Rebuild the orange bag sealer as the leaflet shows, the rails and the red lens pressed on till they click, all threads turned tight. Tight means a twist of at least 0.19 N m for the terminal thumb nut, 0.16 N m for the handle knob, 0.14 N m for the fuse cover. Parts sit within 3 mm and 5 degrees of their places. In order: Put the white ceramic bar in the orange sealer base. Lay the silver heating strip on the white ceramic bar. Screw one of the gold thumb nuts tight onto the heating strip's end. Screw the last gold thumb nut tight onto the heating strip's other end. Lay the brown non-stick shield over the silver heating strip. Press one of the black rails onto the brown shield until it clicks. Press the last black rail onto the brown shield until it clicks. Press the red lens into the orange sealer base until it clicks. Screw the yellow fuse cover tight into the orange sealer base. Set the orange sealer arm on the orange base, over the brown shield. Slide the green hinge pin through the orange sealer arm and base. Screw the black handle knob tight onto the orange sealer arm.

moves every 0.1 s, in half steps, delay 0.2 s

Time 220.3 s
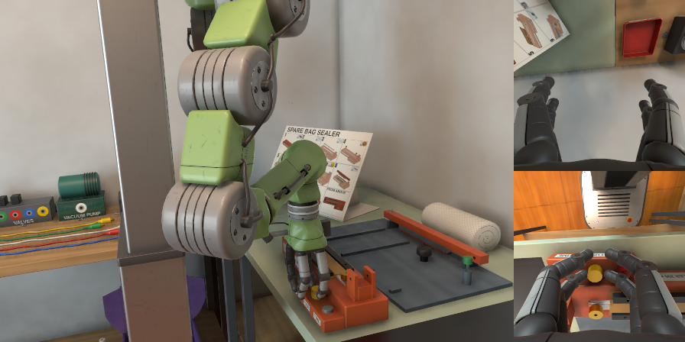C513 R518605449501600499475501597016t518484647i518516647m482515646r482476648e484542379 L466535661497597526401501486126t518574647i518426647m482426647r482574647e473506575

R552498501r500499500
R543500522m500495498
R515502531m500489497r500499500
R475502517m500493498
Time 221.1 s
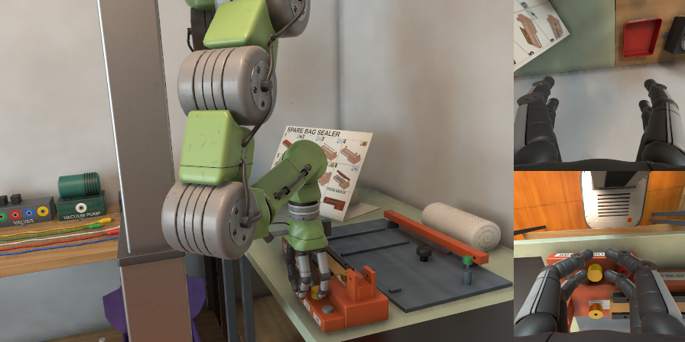C513 R518605449501600499475501597016t518484647i518516647m482515646r482476648e483542380 L466535661497597526401501486126t518574647i518426647m482426647r482574647e473506575

R552500501r500500501
R545500522r500499501
R517502531m500490498r500499500
R475502517m500493498
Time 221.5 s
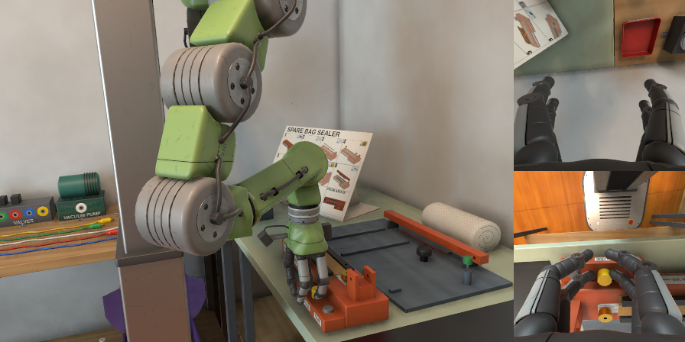C513 R520604446500600500475500597016t518484647i518516647m482525648r482485646e475542384 L464535661498597526401502486126t518574647i518426647m482426647r482574647e472506575

R448500497m500498500
R457500477r500511498
R492498470r500511497
R528500480r500504499
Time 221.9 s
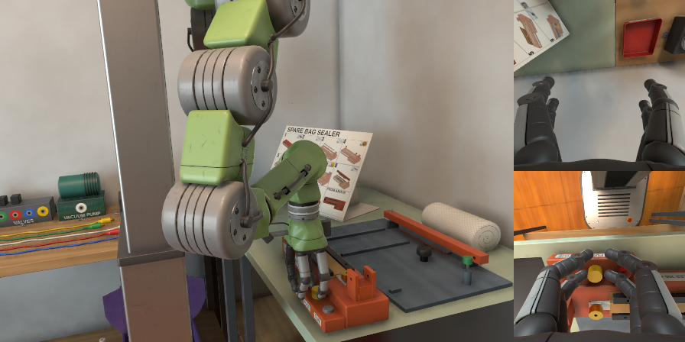C513 R518605449500600499475501597016t518484647i518516647m482515646r482476648e484542379 L466535661497597526401501486126t518574647i518426647m482426647r482574647e473506575

R552500501r500499500
R545500522r500498501
R515500531m500495498
R476500519m500495498
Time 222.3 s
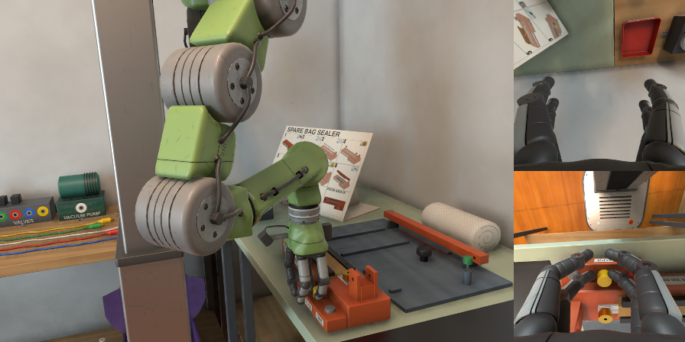C513 R521604445500600500475500597016t518484647i518516647m482520648r482486646e475542384 L464535661498597526401502486126t518574647i518426647m482426647r482574647e472506575

R451500502m500499499r500507498
R461502478r500512497
R495500466
R531500479m500501501r500501500
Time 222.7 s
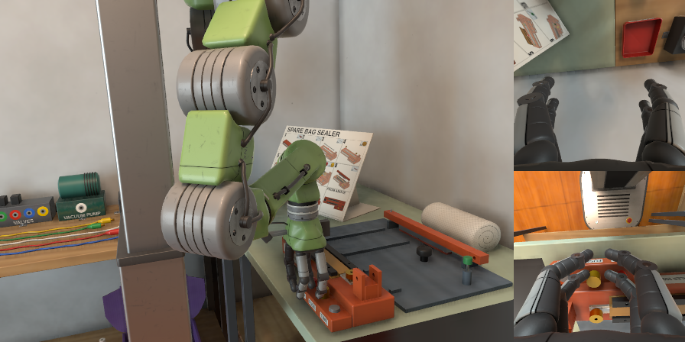C513 R519604449501600500476501597016t518484647i518516647m482515646r482476648e484542380 L466535661498597526401501486126t518574647i518426647m482426647r482574647e473506575

R551500501
R535500521
R515498535m500498500
R476502519m500495499
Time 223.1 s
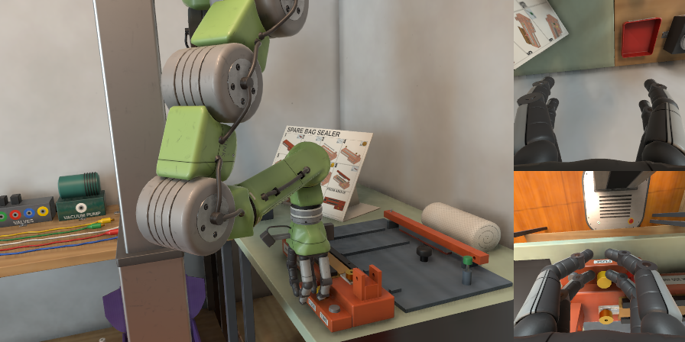C513 R520605445499600500475500597016t518484647i518516647m482518647r482485646e475542384 L464535661498597526401502486126t518574647i518426647m482426647r482574647e473506575

R453502501m500498499
R463502479r500512497
R488498466r500505499
R498498474r500501500
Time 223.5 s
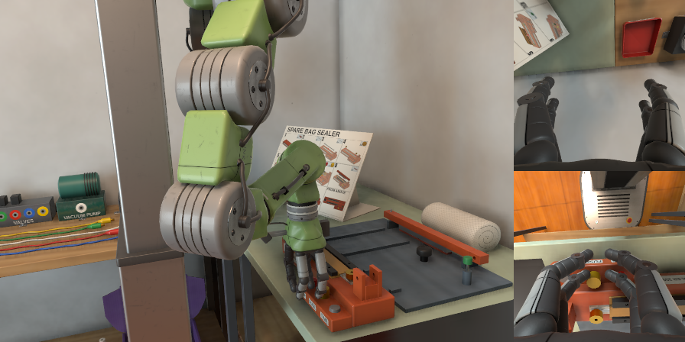C513 R519605449501600500476501597016t518484647i518516647m482516647r482477648e484542380 L465535661498597526401501486126t518574647i518426647m482426647r482574647e473506575

R500500489
Rr500499500
hold
hold
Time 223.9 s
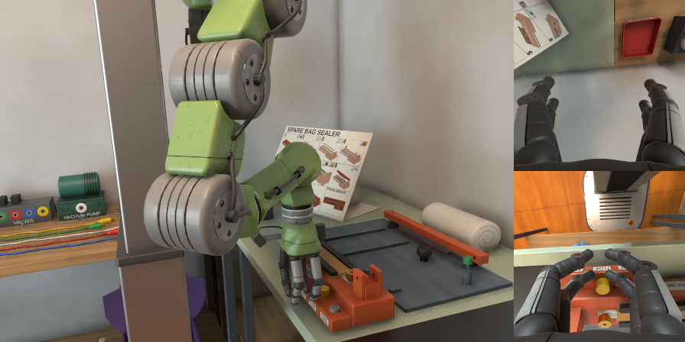C513 R516604444501600500475500597016t518484647i518516647m482515646r482485646e479539377 L465535661498597526401502486126t518574647i518426647m482426647r482574647e473506575

hold
Rt500494500i500506500m500506500r500494500
Rt500493500i500507500m500507500r500493500
hold
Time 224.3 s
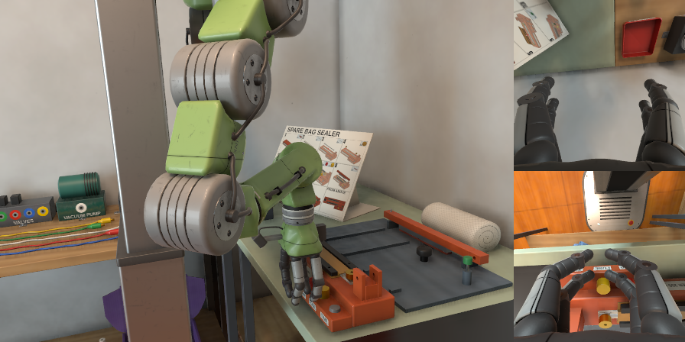C513 R516605444500600500475500597016t518484647i518516647m482515646r482484646e479539377 L465535661498597526401501486126t518574647i518426647m482426647r482574647e473506575

Rt500498500
R503500499500496500500
R508500501500490500500
R515502501500482500500
